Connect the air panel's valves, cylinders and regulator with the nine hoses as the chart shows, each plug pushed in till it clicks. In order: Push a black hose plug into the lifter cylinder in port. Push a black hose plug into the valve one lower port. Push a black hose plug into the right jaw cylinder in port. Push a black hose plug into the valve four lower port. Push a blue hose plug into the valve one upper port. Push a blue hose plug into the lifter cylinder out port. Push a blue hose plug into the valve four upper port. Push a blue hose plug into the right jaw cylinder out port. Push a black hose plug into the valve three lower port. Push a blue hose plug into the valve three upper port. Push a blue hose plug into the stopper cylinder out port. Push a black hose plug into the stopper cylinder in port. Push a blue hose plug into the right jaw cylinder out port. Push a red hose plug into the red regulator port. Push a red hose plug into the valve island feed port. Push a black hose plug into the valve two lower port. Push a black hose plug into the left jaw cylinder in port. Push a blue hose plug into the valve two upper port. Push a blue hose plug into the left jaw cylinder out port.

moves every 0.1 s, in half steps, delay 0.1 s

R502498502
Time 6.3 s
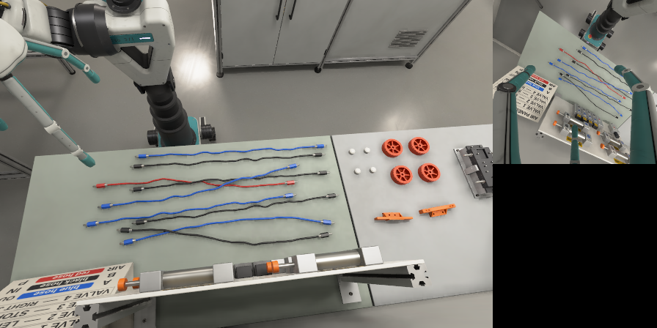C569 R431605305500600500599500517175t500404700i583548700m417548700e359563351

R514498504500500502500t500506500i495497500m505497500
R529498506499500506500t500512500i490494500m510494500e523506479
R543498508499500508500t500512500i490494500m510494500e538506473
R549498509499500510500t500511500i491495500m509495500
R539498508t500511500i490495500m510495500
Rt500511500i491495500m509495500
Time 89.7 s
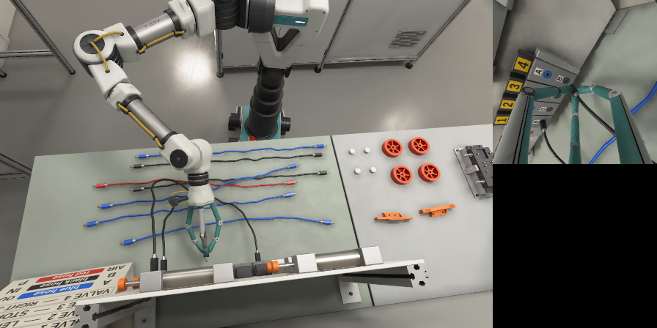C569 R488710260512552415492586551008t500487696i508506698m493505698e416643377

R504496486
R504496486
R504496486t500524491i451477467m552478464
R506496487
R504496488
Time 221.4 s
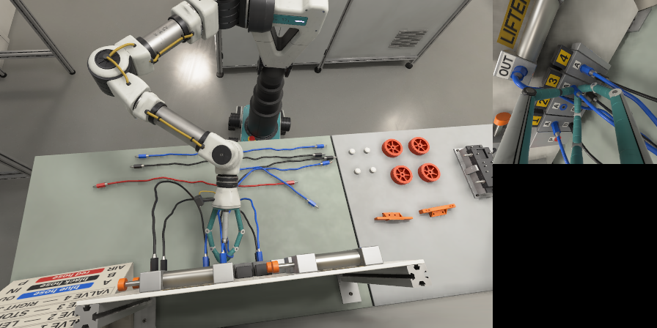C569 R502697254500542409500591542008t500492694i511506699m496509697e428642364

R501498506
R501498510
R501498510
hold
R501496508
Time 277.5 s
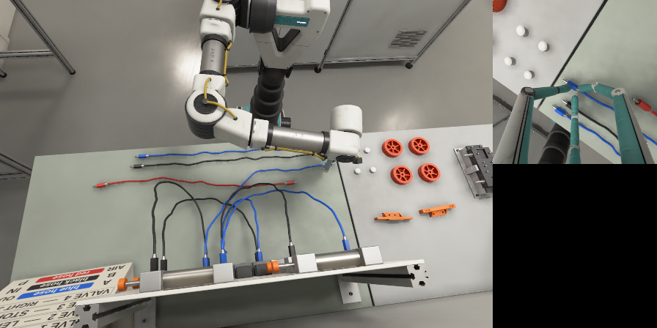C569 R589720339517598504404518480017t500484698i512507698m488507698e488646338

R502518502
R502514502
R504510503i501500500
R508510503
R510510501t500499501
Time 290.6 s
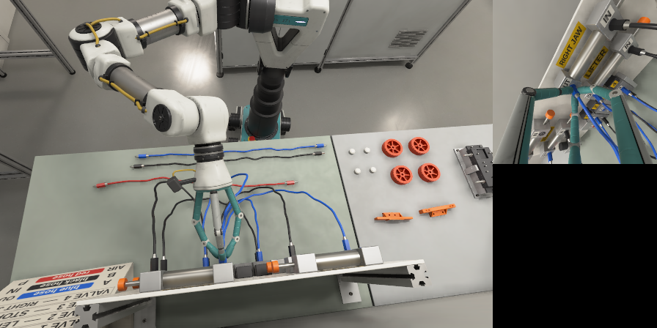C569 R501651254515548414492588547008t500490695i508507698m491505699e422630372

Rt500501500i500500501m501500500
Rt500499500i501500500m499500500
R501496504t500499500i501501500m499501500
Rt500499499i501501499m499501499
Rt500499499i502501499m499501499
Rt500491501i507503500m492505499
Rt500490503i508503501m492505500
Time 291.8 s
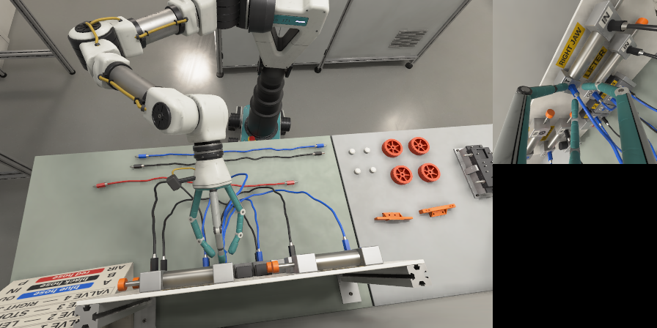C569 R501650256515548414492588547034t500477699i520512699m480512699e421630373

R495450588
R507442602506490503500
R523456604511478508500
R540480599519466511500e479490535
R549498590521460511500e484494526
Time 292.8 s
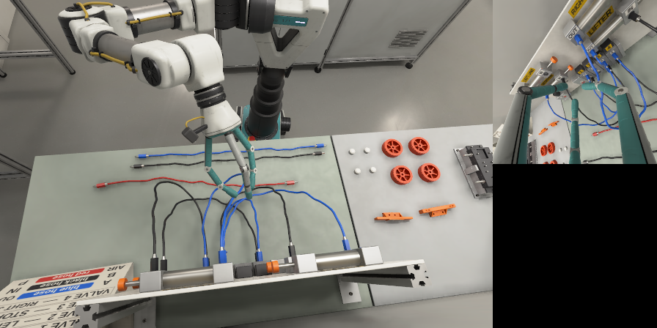C569 R515647292538566436463575555034t500477700i520512700m480512699e415627381

R560530572522456513500
R560532570522456515500
R560538570520456515500
R561542568520458517500
R561550566517458519500e530504462
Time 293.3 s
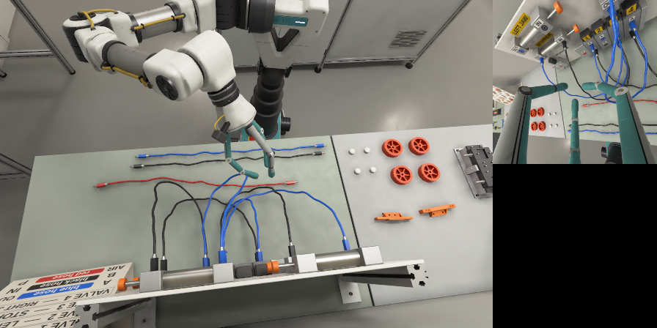C569 R527655307547578459440562550034t500477700i520512700m480512699e419628375

R564556560515458520500e537502457
R565564552513456520500e544504452
R564570546511458522500
R561574535505458523500
R559576527498460526500
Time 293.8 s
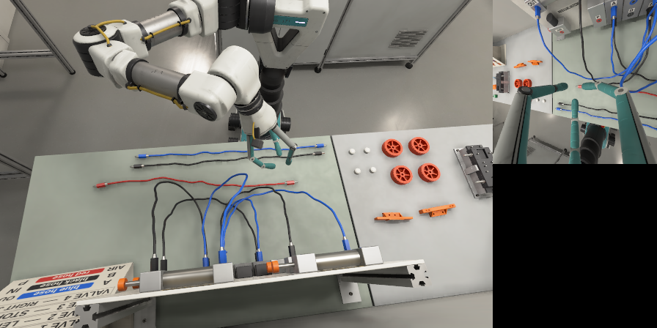C569 R539669318543588480419548534034t500477700i520512700m480512699e429628365

R556576520492460527500
R552576518486462526500
R549576513482462528500
R547576513480464527500
R545578511478464527500
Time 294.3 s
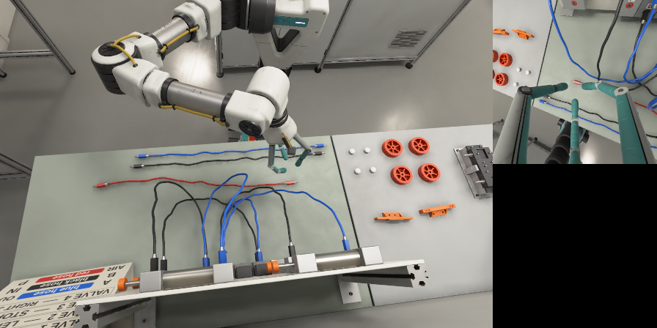C569 R548685321531593482406533507034t500477700i520512700m480512699e441630355

R545586509478466525500
R544598506480468523500e556516466
R538600504485474520500
R526586500
R516560498495492505500
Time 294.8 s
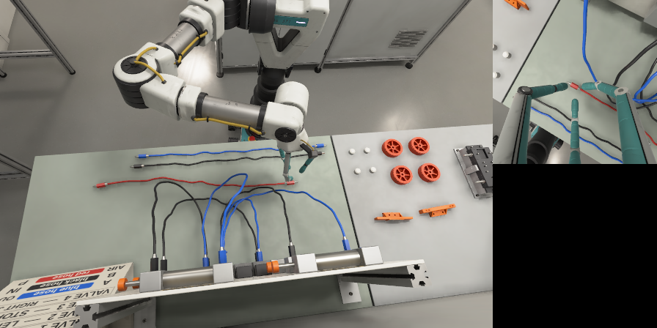C569 R555704322521595476403518484034t500477700i520512700m480512699e452633348

R506532499
R502514500
hold
hold
hold
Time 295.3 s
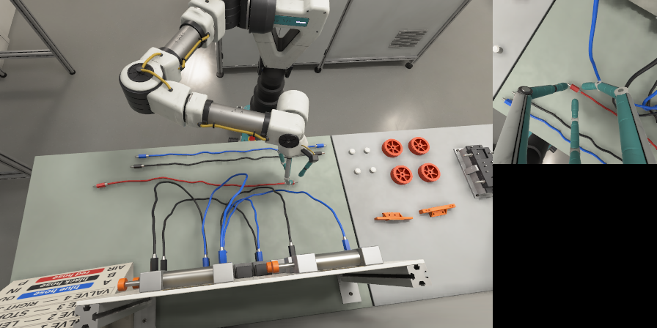C569 R556708321521595476403517483034t500477700i520512700m480512699e452635348

R498512500t500504500i498498500m502498500
R494528499t500505498i494497498m505497498
R490546497498498502500t500518494i479488492m521488492
R490556497t500501500i499500500m501500500
R492554497t500509498i490494497m511494497
R496548499t500492503i510505504m491505504
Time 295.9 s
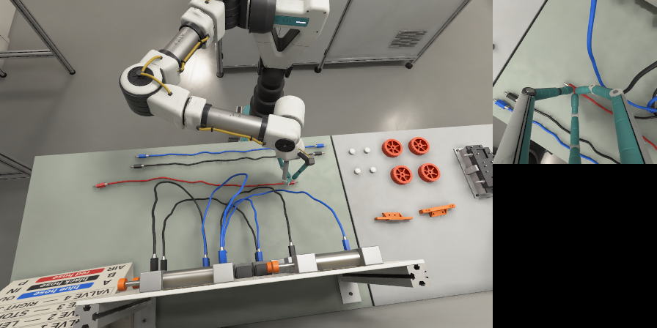C569 R554716320521595475403516482012t500486698i510506697m490506697e451639348

R500536502i507504503
R502526502
R502518502
R504514503
R504510503
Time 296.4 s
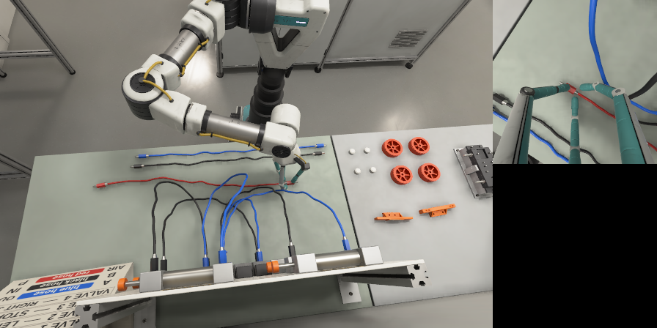C569 R553722320521595475403516482024t500482699i516509700m484509699e451642348

R508512503t500499501
R510512501
R512512502
R510512501502498498500t500496502
R508514501503498494500
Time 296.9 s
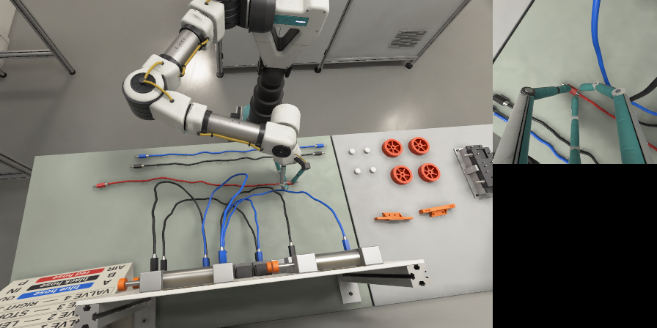C569 R555722320522594475403517482022t500486698i516509700m484509699e452643348

R504516501502496488500t500492503
R502516500502496484500t500490504
R502516502502496486500t500489504
Rt500490504
hold
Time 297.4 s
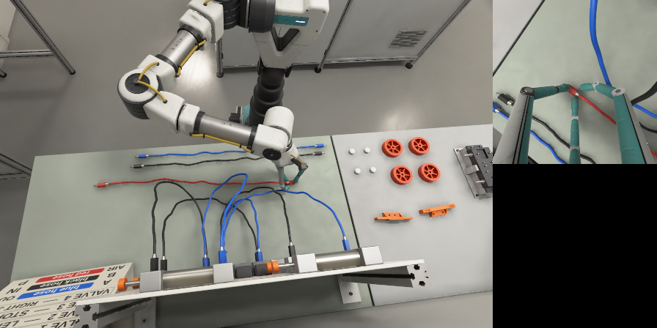C569 R555723320531592477406526480026t500478701i516509700m485509699e446647351

R504508503m498501501
Rt500498501
Rt500499500
Rt500501500i498499500m499501502
R504510501501498494500t500503499i495497500m502499501e482508510
R502512500503494482500m503498501
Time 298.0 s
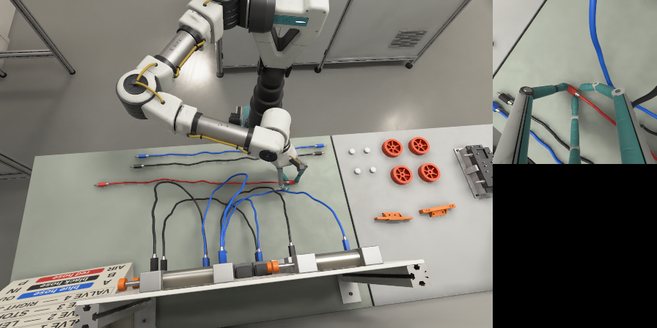C569 R556723320532592477406528479022t500479700i514508700m487508699e446647351

R500516500504492472500i495497500m503498501
R498516498505490466500i495497500m498501501
R500518498505490466500t500504499i494497498m503498499
R501518496505490464500t500509498i490495496m507496498
R500518498505490468500t500510497i489494495m508495498
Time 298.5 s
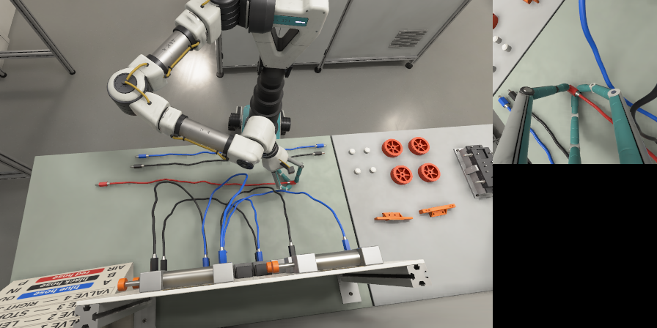C569 R557724320552583482416547475015t500480700i511505700m492505697e435656359

R498518498504492470500t500511497i488494495m509495498
R498516498503494480500t500512496i486494494
R498514498t500513496i485494494m510495498
Rt500514495i483494493m511495497
R502510500498500498500t500515495i482493493m512495496
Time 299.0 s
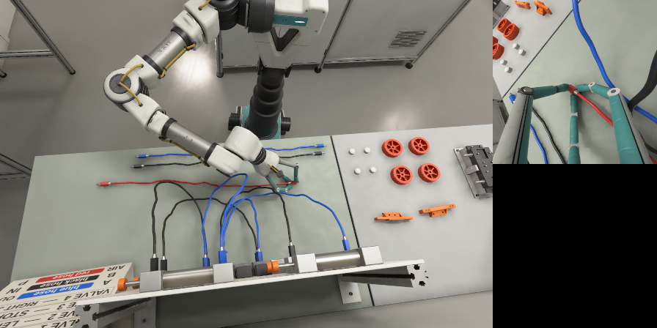C569 R556724320563576487424559473012t500481699i510503699m493501696e430662364

R502506500t500516495i481492492m514495496
R504500501t500517494i480492491m515494495
R504490501t500518494i479491491m516493494
R504478501t500519494i478490490m518492493
R502460500t500518494i477489489m520491492
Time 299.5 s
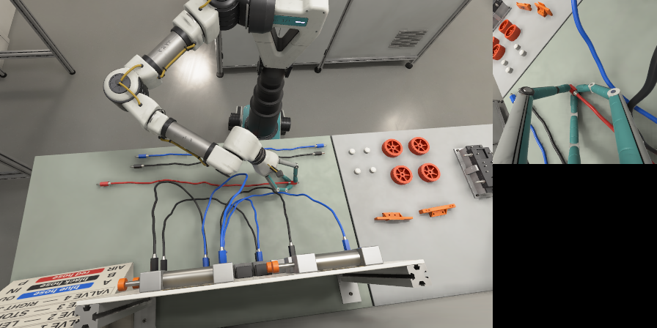C569 R557724320564576486424559472011t500484698i510504699m492504697e429662365

R502442500t500518494i475488489m521488491
R502434502t500519494i474487488m522487490
R502436502t500519493i473486486m524486488e496468499
R502450502t500520493i472485486m525485488
Rt500521492i470484484m527484486
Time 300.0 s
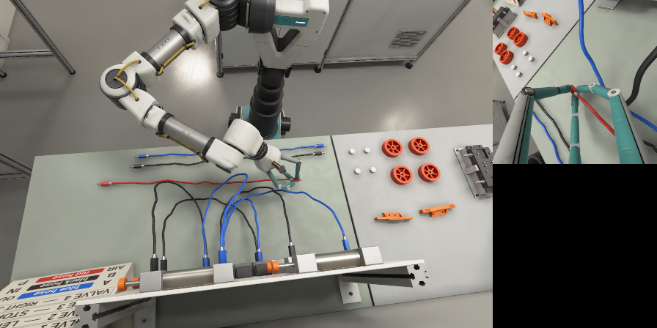C569 R556712320564576486424559472010t500486697i509504699m492505698e429657364

Rt500522492i469483484m528484486
Rt500523491i468482483m529483485
Rt500524491i467482482m530482484
Rt500524490i466481481m531481483
hold
hold
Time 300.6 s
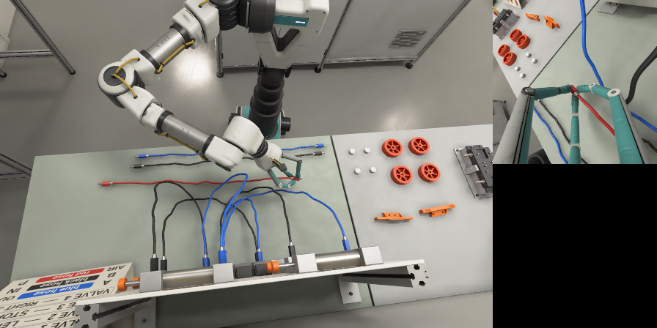C569 R556711320564576486424559472009t500487697i509504699m493505698e428656364

hold
hold
hold
R507496505502508498500
R513496506503516494500
R521494509505528491500
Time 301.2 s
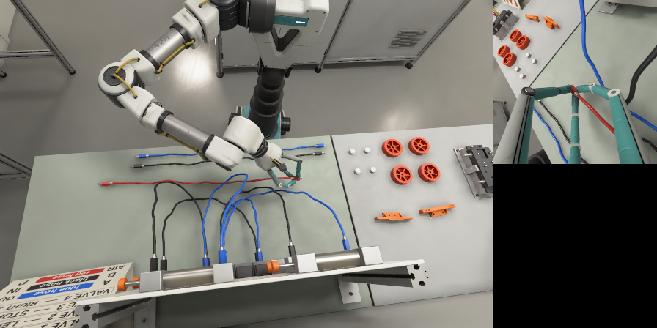C569 R557711320564575485424560475009t500487697i509504699m493505698e428656364

R527494510506538487500
R530492513506544485500
R534492513509546483500
R534492513509546483500t500525490i463480479m533479481
R536494513509548483500t500529488i459478475m537477477
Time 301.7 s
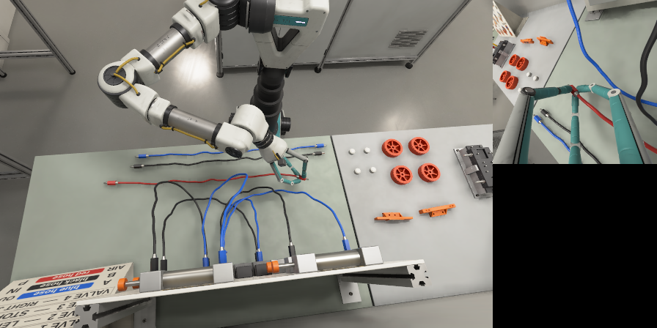C569 R563709321565570470427568500009t500487697i509504699m493505698e429655363

R536494513509548483500t500533485i455475471m542475473
R536492513507550483500t500534484i453474469m543474471
R537490512507550483500
R537490510507550483500t500533485i452474468m543473471e551536469
R537490508507550483500
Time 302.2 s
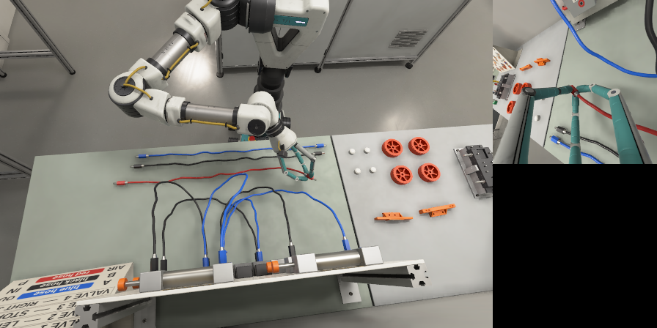C569 R569708322560564452440576526008t500488696i509505699m493506697e437661358

R537492508507550483500t500529487i456477472m539475475
R540492506506550485500t500533485i452474468m543473471
R540494500504550484500t500526490i459479476m536477479
R544496486502550486500t500524491i462481478m532479481
R547502469498550488500t500522492i464482480m530480483e609540464
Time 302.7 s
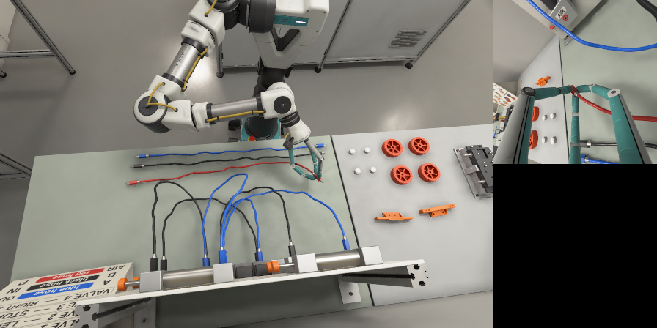C569 R576707321548560436461580546009t500488697i509505699m493505697e454671350

R556510438491550491500t500526489i460479476m535477479e614536466
R562514410487548492500t500525490i461480478m534478480e617532473
R557514391483546493500t500522492i464482481m531480483e611510474
R541506385483546493500t500526489i460480476m535478479e599476472
R511486388482548495500t500530487i456477472m539475475e577448471
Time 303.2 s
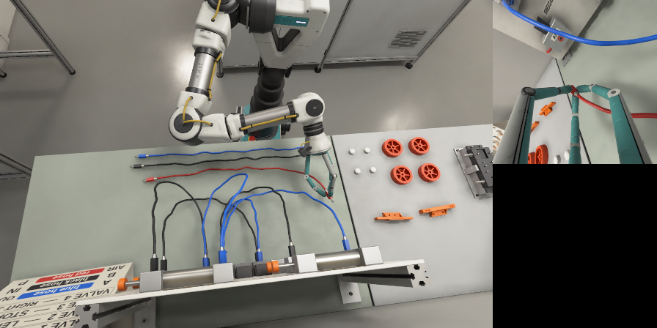C569 R585709302528553420483585550009t500487697i509505699m493505697e477674344

R481468394484548496500t500534485i452475468m543473471e556434474
R466468392488544498500e540418476
R462478387492538499500t500530487i455477472m540475475e532408478
R477494399t500522491i463482479m531480482e527414484
R489504422498514500500t500524491i462481478m533479481e522434489
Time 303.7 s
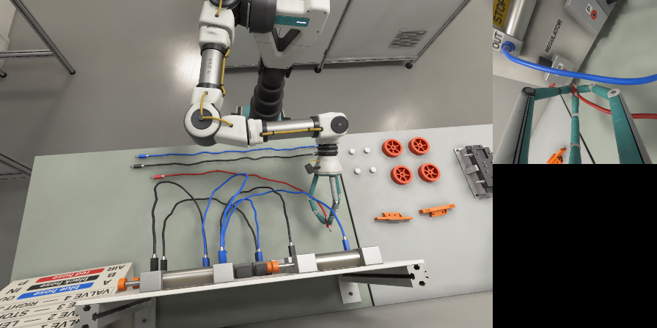C569 R579705279504546411498589545008t500488697i509505699m493505697e487659339

R499506453t500528488i458478474m537476477e513460494
Rt500527489i459479475m536477478e507480497
Rt500522492i464482480m531480483
hold
hold
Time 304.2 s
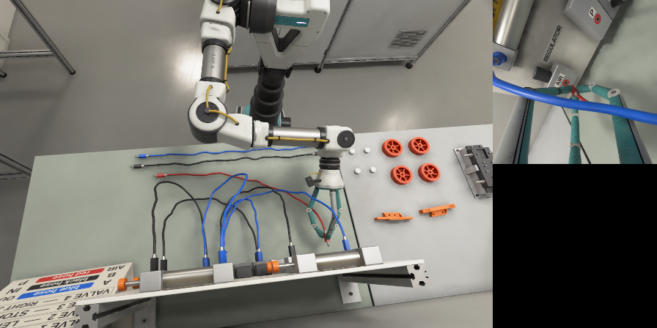C569 R578706273502545411499589545009t500487697i509505699m493505697e488653338

hold
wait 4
R504498499
R505498495500502500500e508494499
R507498491502504500500e510488499
R508498489e514484498
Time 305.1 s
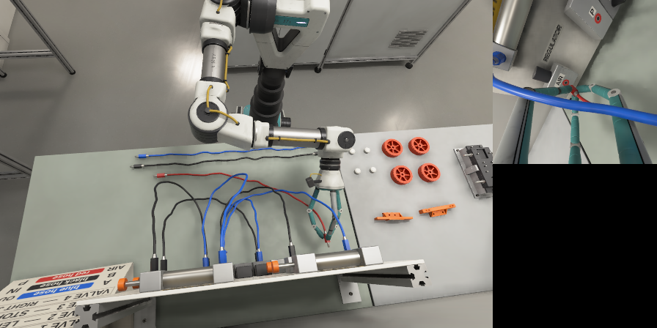C569 R578706272502546411499589546009t500487697i509505699m493505697e489653338

R508496487e514482498
R506496487e512480498
R504496486e508478499
R504498486e508478499
R504496486e508476499
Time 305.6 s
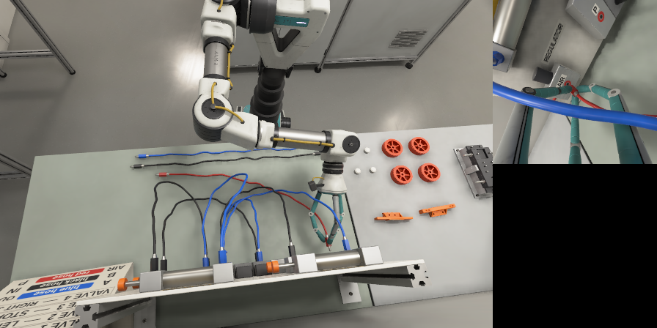C569 R579706269501546411500589546009t500487697i509505699m493505697e492648338

R504498486e508478499
R504498486e508484499
R504496486
R504496484t500524491i461481478m533479481
R505496482t500527489i457479474m537476477
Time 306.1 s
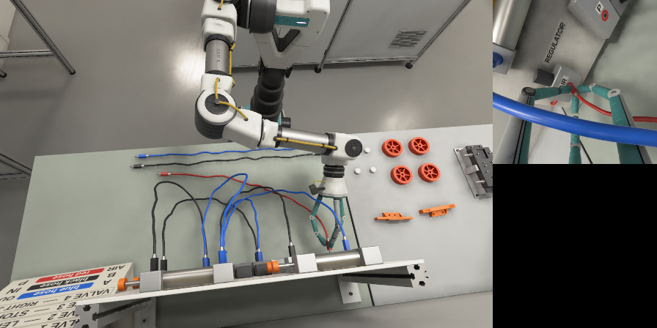C569 R580706267501546411500589546009t500488697i509505699m493506697e494645338

R503494480t500532485i451474468m544472471
R503496480
R503494478t500531486
R504496476t500530487i451473467
R504494474i452473468m542471471
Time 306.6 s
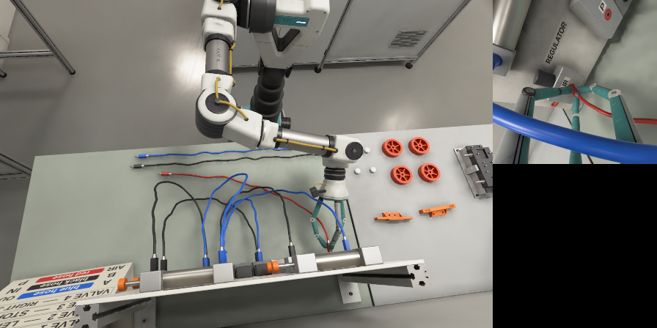C569 R580705265501547412500588547008t500490696i509507699m493507697e494645338

Rt500531485i454472469m543472472
hold
hold
hold
R503498492
R502502498
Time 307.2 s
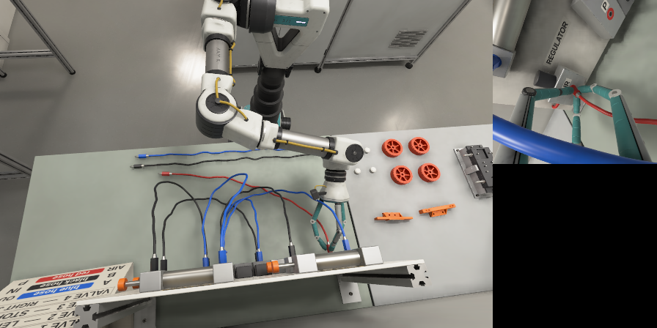C569 R580705264501547412500588547008t500491695i509507699m494508697e494645338

R501502504
R501502508
R501500508
hold
Rt500526489i461478477m535478479
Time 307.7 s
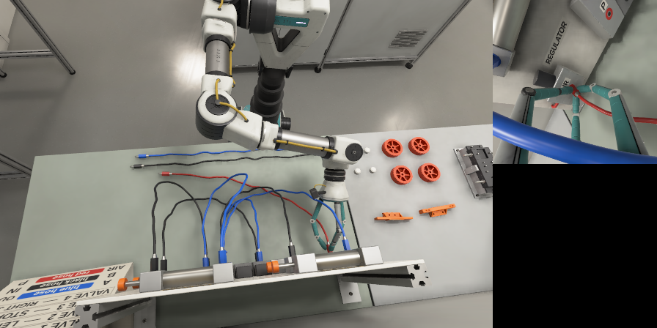C569 R580706264501546411500589546008t500490695i509505699m494507697e494646338

Rt500522492i466482482m530481484
Rt500526489i461479478m534479480
Rt500530486i457477474m538476476
Rt500516494i477487489m521487490
Rt500499500i500500501m500500501
Ri501501500m499501500
Rt500499500i501501500m499501500
Rt500499500i501501499m499501499
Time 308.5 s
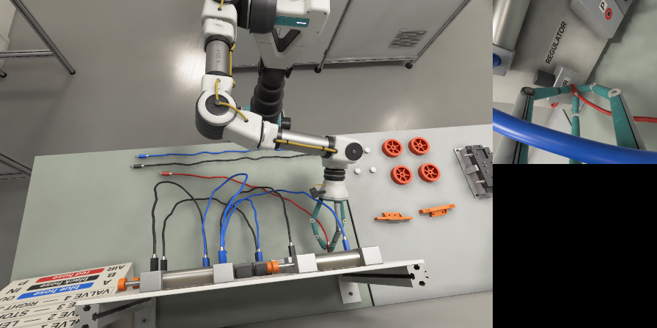C569 R580706265501546411500589546014t500486697i512507700m491508698e494646338

Rt500498500i501501500m498501500
Rt500491501i508505499m492504500
Rt500490502i508505500m491504501
Rt500493502m492503501
Rt500499501m496501501
R500496514t500501501
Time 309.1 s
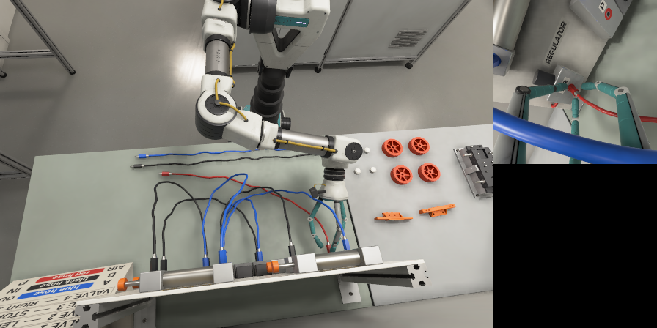C569 R580706265501546411500589546034t500476699i520512699m481512699e494646338

R499492536t500501501
R506484568502498500500
R520476600504494501500e502480500
R530470624510492501500m499500500e510476501
R532468636516494500500e518474501
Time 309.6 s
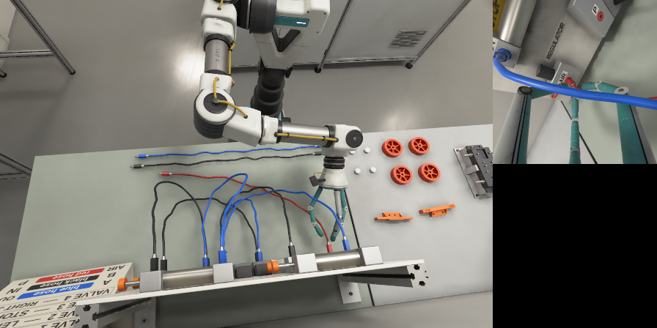C569 R582703278503548412498588548034t500477700i521511700m480512699e493643338

R522466641524500500500
R503466640530508500500e526464504
R478464632535518499500e518448505
R450462620535528499500e509420509
R422464604533538499500e492404513
